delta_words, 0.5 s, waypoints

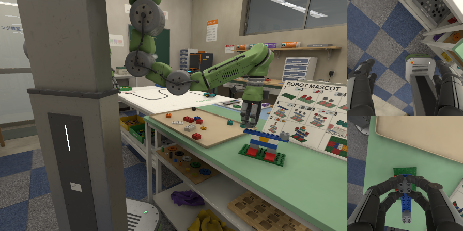R 310 243 697, 0 100 0, 59 0 81, 4, tips 19 -10 145, 18 10 145, -18 10 145, -18 -11 146. L -425 213 1182, 0 100 0, 96 0 -27, 126, tips 18 74 147, 18 -74 147, -18 -74 147, -18 74 147. Base. Camera 369, 0 30 95, 100 -1 0

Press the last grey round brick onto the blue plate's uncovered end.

R right 1 down 14 away 1 tipaway 0 close 3t499506497i500490496m500489495r500513494 L right 0 B500500500
